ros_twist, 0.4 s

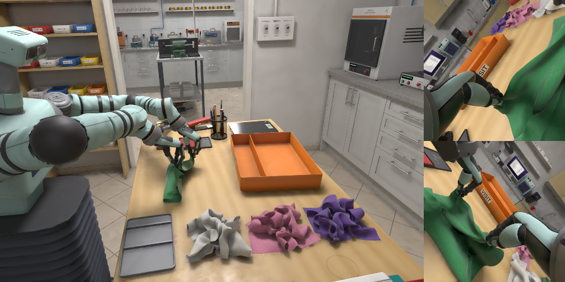R 530 -77 1016, 9 0 -100, 98 18 9, 0, tips 11 36 105, 18 40 105, 3 42 107. L 595 75 967, 1 0 -100, -95 30 -1, 0, tips 13 -34 106, 19 -44 106, 3 -41 106. Base. Camera 555 -868 1448, 11 90 -41, 99 -13 -3

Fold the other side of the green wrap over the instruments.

right_twist: {linear: {x: 0.000, y: 0.000, z: 0.000}, angular: {x: 0.00, y: 0.00, z: 0.00}}
right_gripper: {position: 0.000}
right_thumb: {thumb_x: 0.000, thumb_y: 0.000, thumb_z: 0.000}
right_index: {index_x: 0.000, index_y: 0.000, index_z: 0.000}
right_middle: {middle_x: 0.000, middle_y: 0.000, middle_z: 0.000}
left_twist: {linear: {x: -0.029, y: 0.035, z: 0.029}, angular: {x: 0.00, y: -0.04, z: 0.12}}
left_gripper: {position: 0.000}
left_thumb: {thumb_x: 0.000, thumb_y: 0.000, thumb_z: 0.000}
left_index: {index_x: 0.000, index_y: 0.000, index_z: 0.000}
left_middle: {middle_x: 0.000, middle_y: 0.000, middle_z: 0.000}
cmd_vel: {linear: {x: 0.000, y: 0.000}, angular: {z: 0.000}}
